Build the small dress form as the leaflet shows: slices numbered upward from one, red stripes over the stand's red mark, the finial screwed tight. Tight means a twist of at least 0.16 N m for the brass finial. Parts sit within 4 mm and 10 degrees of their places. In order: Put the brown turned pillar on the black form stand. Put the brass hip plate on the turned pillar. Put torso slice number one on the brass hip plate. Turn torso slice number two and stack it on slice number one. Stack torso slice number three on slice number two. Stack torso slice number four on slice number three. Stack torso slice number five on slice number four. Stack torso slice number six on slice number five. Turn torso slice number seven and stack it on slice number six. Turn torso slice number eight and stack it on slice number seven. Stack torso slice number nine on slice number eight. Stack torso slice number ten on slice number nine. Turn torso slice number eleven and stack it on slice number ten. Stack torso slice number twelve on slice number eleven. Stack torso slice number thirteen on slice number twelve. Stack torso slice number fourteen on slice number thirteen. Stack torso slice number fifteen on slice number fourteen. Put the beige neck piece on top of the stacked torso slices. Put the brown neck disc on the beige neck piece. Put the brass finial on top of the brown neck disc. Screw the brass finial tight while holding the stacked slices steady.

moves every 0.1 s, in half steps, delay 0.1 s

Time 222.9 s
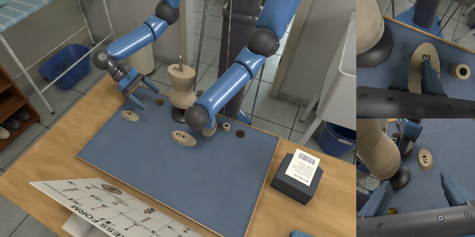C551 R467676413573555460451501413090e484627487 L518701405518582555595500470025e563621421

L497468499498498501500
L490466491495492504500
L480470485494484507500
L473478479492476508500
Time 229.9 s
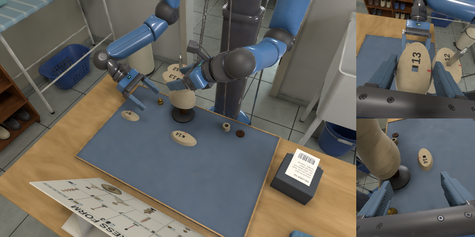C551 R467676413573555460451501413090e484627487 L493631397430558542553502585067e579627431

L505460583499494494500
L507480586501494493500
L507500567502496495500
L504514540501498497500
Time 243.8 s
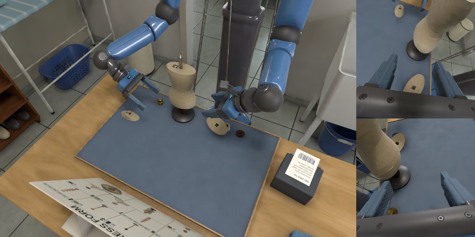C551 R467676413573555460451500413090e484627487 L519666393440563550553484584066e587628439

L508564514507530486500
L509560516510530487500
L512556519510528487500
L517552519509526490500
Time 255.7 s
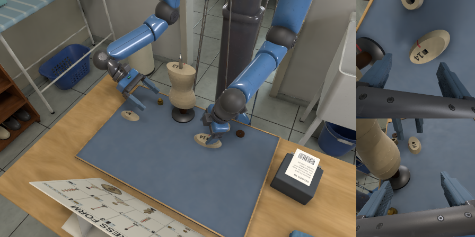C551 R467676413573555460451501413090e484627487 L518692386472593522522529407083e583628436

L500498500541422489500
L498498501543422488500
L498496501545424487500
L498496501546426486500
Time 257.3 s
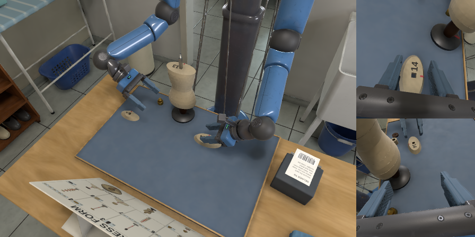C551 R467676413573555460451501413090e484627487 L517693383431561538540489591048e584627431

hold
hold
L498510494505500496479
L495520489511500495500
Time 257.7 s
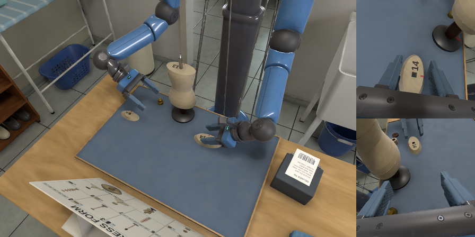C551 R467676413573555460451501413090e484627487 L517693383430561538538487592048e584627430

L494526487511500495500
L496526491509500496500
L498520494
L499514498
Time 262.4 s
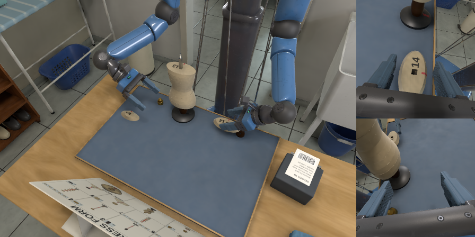C551 R467676413573555460451501413090e484627487 L537693400432562539549500587068e590628450

L500516500
L500528500
L500524500
L500514500
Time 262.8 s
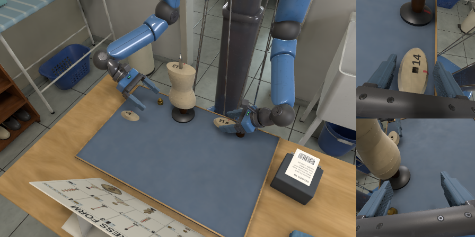C551 R467676413573555460451500413090e484627487 L537697400432562539549500587068e590628449

L500508500
hold
hold
L500498500498500501482
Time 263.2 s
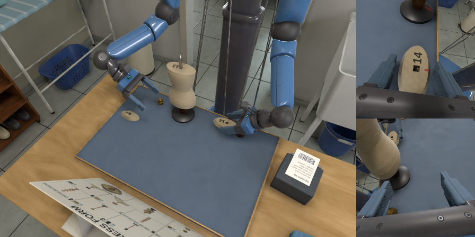C551 R467676413573555460451501413090e484627487 L537698400432562539549500587068e590628448

hold
hold
hold
hold
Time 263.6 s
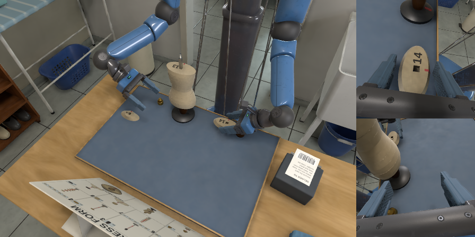C551 R467676413573555460451501413090e484627487 L537698400431562538549500587063e590628448

hold
hold
L501500502500500500492
hold
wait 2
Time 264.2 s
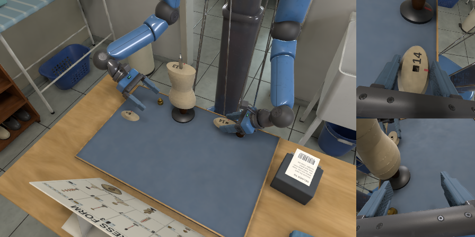C551 R467676413573555460451501413090e484627487 L537698400431562538549501587056e590628449

L499478498502500499500
L497452497503498501500
L486426488504494500500
L477408482507490501500
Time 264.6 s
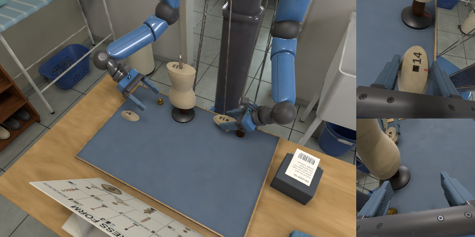C551 R467676413573555460451501413090e484627487 L537691399431561538548499588056e590628450

L469400479508490503500
L464400476506492504500
L459400481502494504500
L457400486498496505500
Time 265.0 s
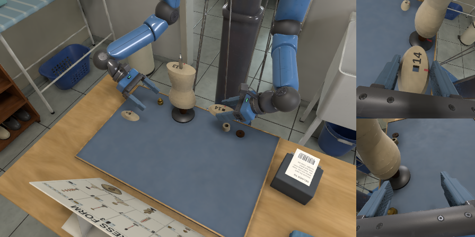C551 R467676413573555460451501413090e484627487 L530670394428559536542496591056e591628451

L454402494496498506500
L450402500496500506500
L448404510496504506500
L447408519493504505500
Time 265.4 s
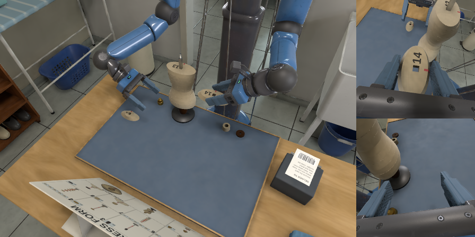C551 R467676413573555460451501413090e484627487 L519648393426558533541500591056e591628448

L445412530493504505500
L445416539493506505500
L444426552495508504500
L444436561498508501500
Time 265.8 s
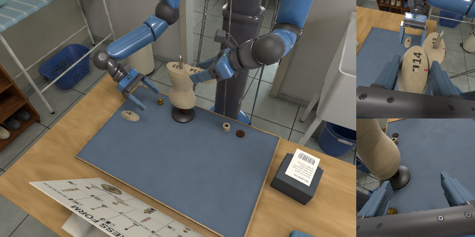C551 R467676413573555460451501413090e484627487 L507630401425558533545506589056e589628444

L448456571503506497500
L454478574506504493500
L468502557505502491500
L483518536505500491500
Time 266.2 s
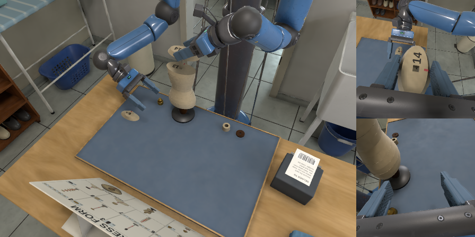C551 R467676413573555460451501413090e484627487 L496622416429560537548503588056e587628441

L494516516
L500506504
hold
hold
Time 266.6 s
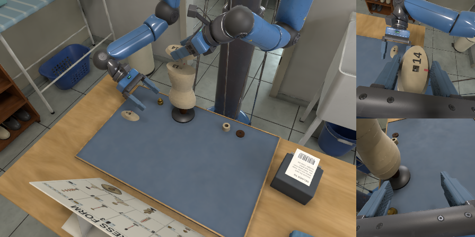C551 R467676413573555460451501413090e484627487 L495624419431561538548500588056e588628442

L499504503
L495510504
L497518503
L501524502
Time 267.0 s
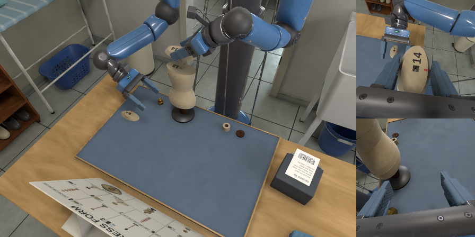C551 R467676413573555460451501413090e484627487 L494626420431561538548500588056e588628443

L500526500
L500528500
L500536500
L500542500
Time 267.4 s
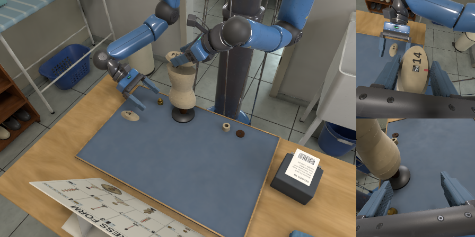C551 R467676413573555460451501413090e484627487 L494632420431561538548500588056e590628444

L500536500
L500524500500500500514
L502512499
hold
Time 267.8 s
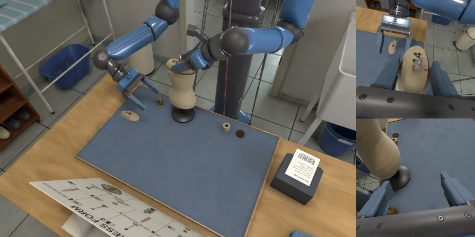C551 R467676413573555460451501413090e484627487 L494639420431561538548500588056e593628446

L500500500
hold
hold
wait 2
R481508502499500503460 L513488494
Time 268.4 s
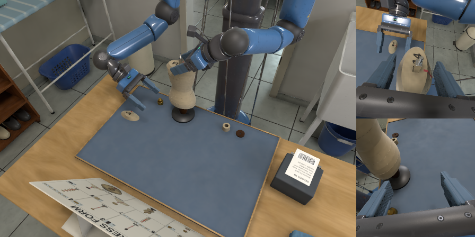C551 R467676413573555460451501413090e484627487 L494639420431561538548500588070e593628447

R460518504496502506460 L529476485
R437528510496502511460 L539470474500498500500
R419536515495500513500 L542468467498496501500
R413542520495500513500 L541476448497488503500
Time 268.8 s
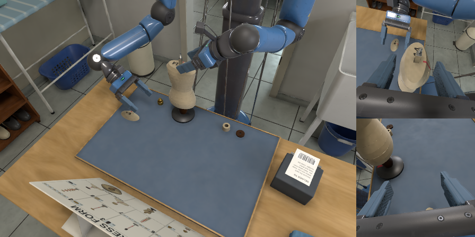C551 R456681415570558458451495413086e480626485 L501634415430561537547500588070e593628447

R421546523495500513462 L538490427495478504500
R449542518498500510500 L534510418492474508500
R475534508499500507500 L533526414491470510500
R491520504 L533538420500468509500
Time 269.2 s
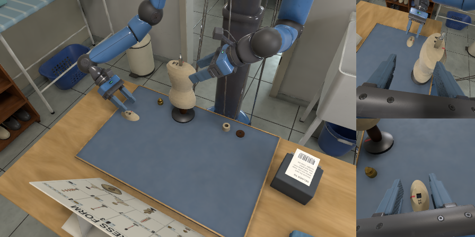C551 R442690419566561456452489413048e469623481 L509634400422559523532506594070e593628449

L534542428505468507500
L526532445509470505500
L519520463512476502500
L509512481
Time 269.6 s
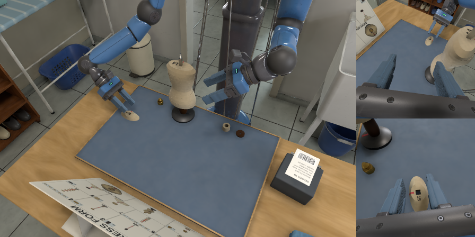C551 R442692419565562455452488413040e467623480 L515641386416554507510502599070e593628454

L501504493502496499500
L500500500
hold
hold
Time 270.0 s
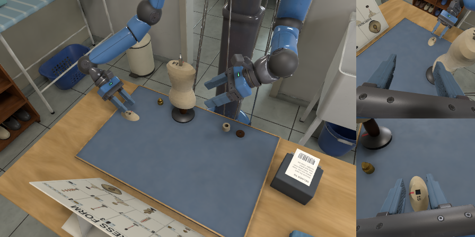C551 R442692419565562455452488413040e467623480 L516642384416554506507500600070e593628454

hold
R505514507494500502479
R509526511489500505500
R509530511489500505500
R505528507493500503500
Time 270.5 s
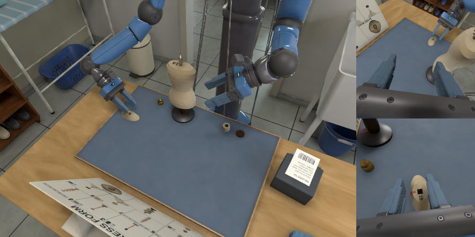C551 R443695420564561453452484414040e468623482 L516642384416554506507500600070e593628454

R503522503496500502500
R501514502
R502506504506500498500
R502502506514500492500
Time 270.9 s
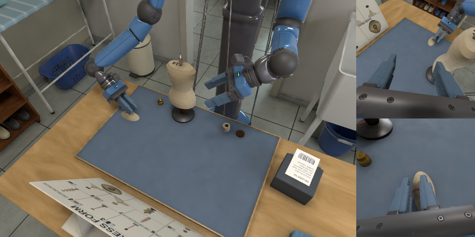C551 R444700421563560451452480414019e467623481 L516642384416554506507500600070e593628454

R504502505523500488500
R501502502529500485500
R500500500519500489500
hold
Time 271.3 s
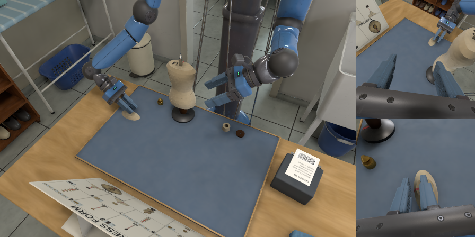C551 R444700422568561460451497413020e463620478 L516642385416554506507500600070e593628454

hold
R500502500500500500490
hold
hold
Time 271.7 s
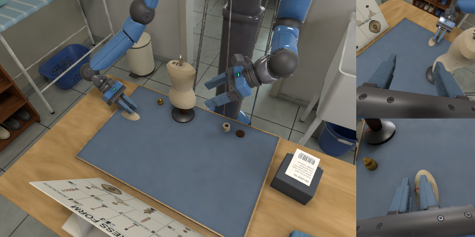C551 R444700422569561462451501413019e461620477 L516642384416554506507500600070e593628454

R501502502
hold
hold
hold
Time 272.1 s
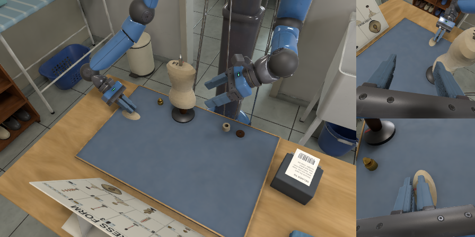C551 R444700422569561462451501413012e461620477 L516642384416554506507500600070e593628454

R501486502
R502468499501500502500
R504452489504502505500
R509448476511506506500
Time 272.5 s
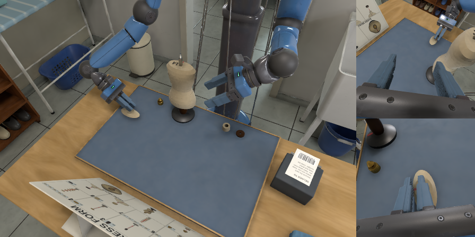C551 R444696422568562462451501413012e464621478 L516642384416555506507500600070e593628454

R516454456517510508500
R521466438520516511500
R524474429520520511500
R526478428516520511500
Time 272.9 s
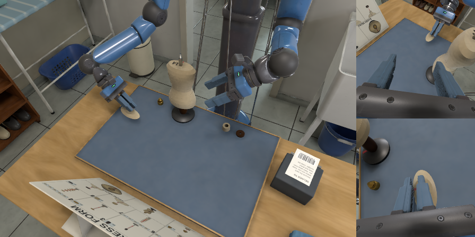C551 R448687411560572465443508419012e473624479 L516642385416554506507500600070e593628454

R521484443510516509500
R515488463507512506500
R508492483
hold
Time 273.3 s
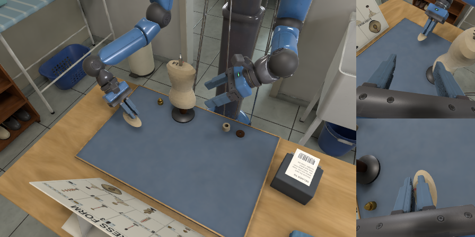C551 R452684400552578465434511426011e476624477 L516642384416554506507500600070e593628454

R500500500
hold
hold
B493500500
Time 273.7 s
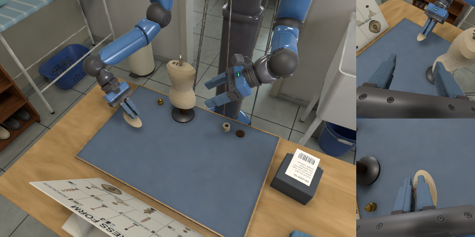C551 R452683400552578465433511426011e477624477 L516642384416554506507500600070e593628454

B481500500
B467500500
B455500500
B446500500
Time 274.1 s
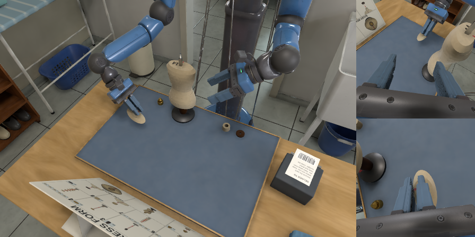C551 R456684407552578465434512426011e480624483 L520643392417555506507499600070e597628460

B441500499
B439500499
B441499500
B446499500
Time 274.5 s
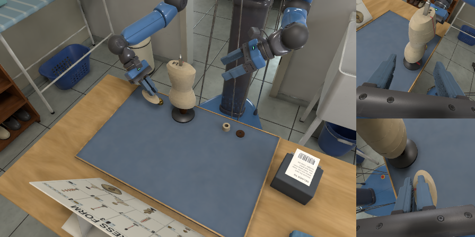C551 R469683432552578465433511426011e492624506 L534642417416554506507500600070e609628483

B454500500
B464500500
B477500500
B490500500
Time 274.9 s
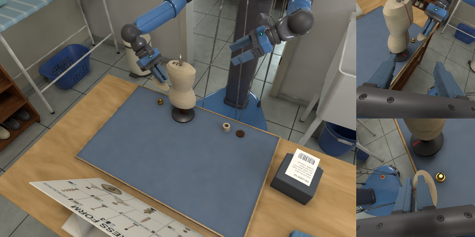C551 R478683449552578464433510426011e502624524 L543641434416554506507501600070e619628501

hold
hold
hold
hold
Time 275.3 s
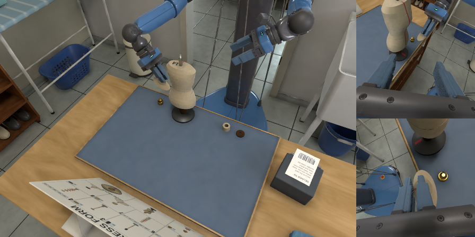C551 R478684448552578465433511426011e503624526 L542642433416555506507500600070e620628503

hold
R527494506496500502500
R551496502494502502500
R575494496492506501500
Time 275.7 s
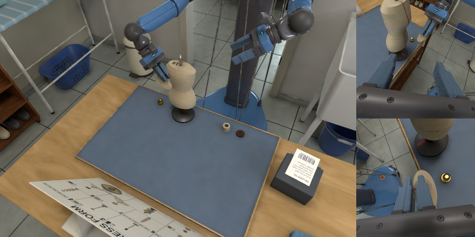C551 R482683450551578463433509426011e505625527 L543642434416554506507500600070e620628503

R595488492489512500500
R604480490488516497500
R606474487489522494500
R604474479489528490500
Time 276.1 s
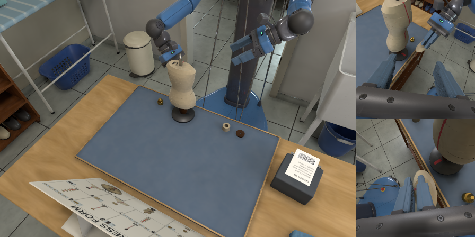C551 R503680447547575453426504433011e518628539 L543642433416554506507500600070e620628503

R601476467488534483500
R591486449489538481500
R579500431491540480500
R564518418495536483500
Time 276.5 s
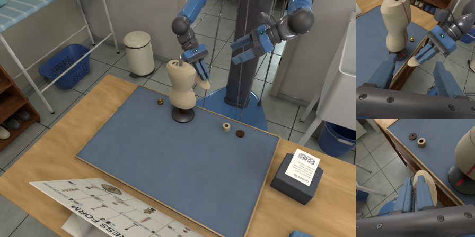C551 R524676439540566436412509454011e524628551 L543642434416554506507500600070e620628503

R552530410494530487500
R544536405494522496500
R539540404494514502500
R537540403495508509500
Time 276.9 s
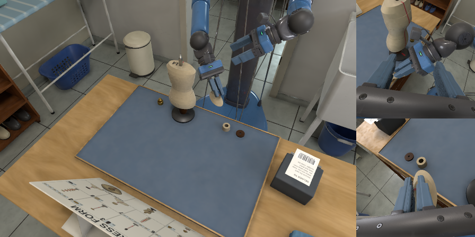C551 R535683419531560427405514471011e521628542 L543642434416555506507500600070e620628503

R536538406497504512500
R531532415498500516500
R523530431498498516500
R511528460498498512500
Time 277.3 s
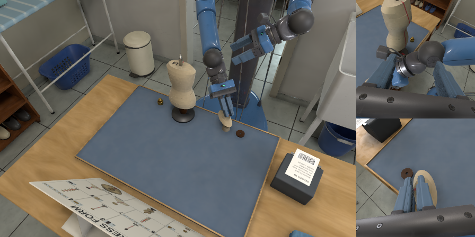C551 R542691400524561424404504473011e523625520 L543642434416555506507500600070e620628503

R503524486500498504505
R499514498
hold
hold
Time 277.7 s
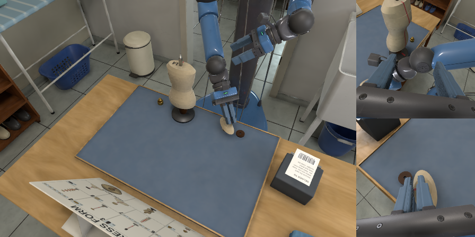C551 R544695397523561424404501472014e524622512 L543642434416554506507500600070e620628503

hold
hold
R500490500
R497480499500500500532
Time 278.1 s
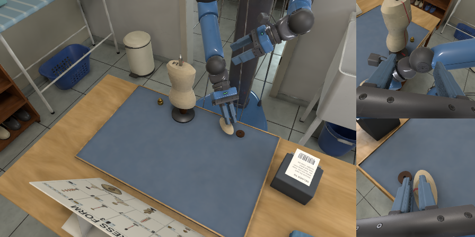C551 R543695397523562425404501472016e524622512 L543642434416554506507500600070e620628503

R485482496
R478494494500500500526
R483500496
R495504498
